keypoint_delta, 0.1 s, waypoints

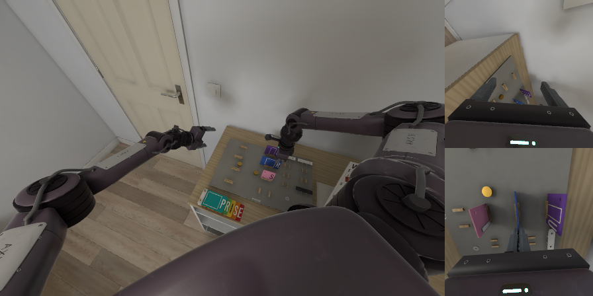R 296 665 439, 1 100 0, 34 0 94, 1. L -73 568 517, 62 55 56, 48 -83 29, 97. Base. Head -26 52. Camera 752, 0 79 62, 100 0 0

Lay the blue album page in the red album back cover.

R499476500499501506496501497 L501499500499503502499502499 B500500500 E502500
